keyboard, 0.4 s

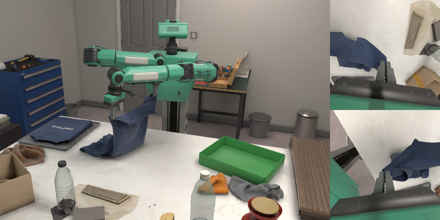R -50 562 1763, -11 99 7, -47 1 -88, 4. L -243 562 1395, -11 99 6, -46 0 -89, 3. Base. Camera 1687, 1 35 94, 100 -2 0

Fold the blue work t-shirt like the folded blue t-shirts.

R> d39 f41 s22 k1 l1 x2 L> d40 f41 s22 k1 l1 x2
